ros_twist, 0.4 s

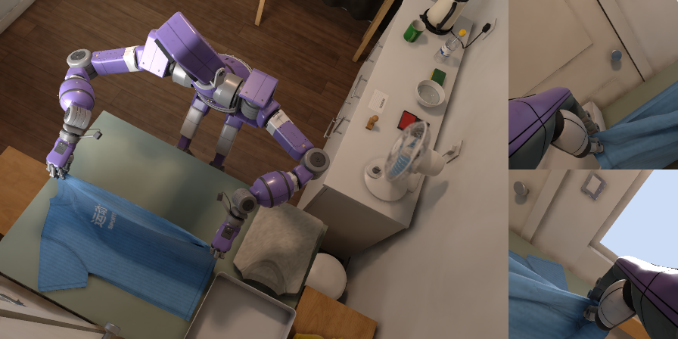R 593 -298 985, 33 -1 -94, 94 -1 33, 0, tips 18 41 123, 22 55 126, 5 55 125, -12 48 122. L 595 305 985, 32 0 -95, -95 0 -32, 1, tips 15 -37 126, 22 -52 126, 3 -53 126, -13 -46 122. Base. Camera 916 343 2426, -42 -3 -91, -41 90 16

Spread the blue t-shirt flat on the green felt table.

right_twist: {linear: {x: -0.089, y: 0.002, z: -0.079}, angular: {x: 0.01, y: -0.08, z: -0.01}}
right_gripper: {position: 0.000}
right_thumb: {thumb_x: 0.000, thumb_y: 0.000, thumb_z: 0.000}
right_index: {index_x: 0.000, index_y: 0.000, index_z: 0.000}
right_middle: {middle_x: 0.000, middle_y: 0.000, middle_z: 0.000}
right_ring: {ring_x: 0.000, ring_y: 0.000, ring_z: 0.000}
left_twist: {linear: {x: -0.090, y: -0.002, z: -0.079}, angular: {x: -0.02, y: -0.07, z: 0.00}}
left_gripper: {position: 0.000}
left_thumb: {thumb_x: 0.000, thumb_y: 0.000, thumb_z: 0.000}
left_index: {index_x: 0.000, index_y: 0.000, index_z: 0.000}
left_middle: {middle_x: 0.000, middle_y: 0.000, middle_z: 0.000}
left_ring: {ring_x: 0.000, ring_y: 0.000, ring_z: 0.000}
cmd_vel: {linear: {x: 0.000, y: 0.000}, angular: {z: 0.000}}
